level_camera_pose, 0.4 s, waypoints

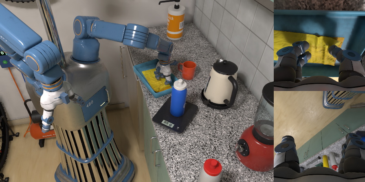R -262 563 536, 0 100 0, 56 0 83, 115, tips 0 -72 116, 15 70 117, -15 70 117. L 127 887 1101, 0 100 0, 49 0 -87, 42, tips 0 33 115, 15 -32 117, -15 -32 117. Camera 1826, -2 66 75, 100 3 0
R435641384500600500556500583115t500500500i500500500m500500500 L532722525500600500549500413042t500500500i500500500m500500500

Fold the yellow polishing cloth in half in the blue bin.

L532725525500600500549500413045t500502501i500499501m500499501
